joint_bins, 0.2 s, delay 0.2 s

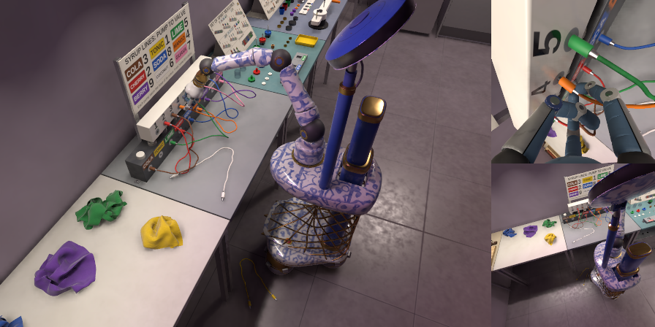R joints 31 35 48 81 -22 45 -158, 681 57 1050, 45 22 -86, -89 15 -43, 19, tips 0 27 100, 10 8 146, -10 7 146. Torso joints 497. Base. Camera -143 1226 2169, 27 -62 -74, -92 -39 -1

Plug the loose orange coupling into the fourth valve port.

124 133 126 118 126 133 127 15 128 128 127 128 128 128 128 128 128 128 128 128 128
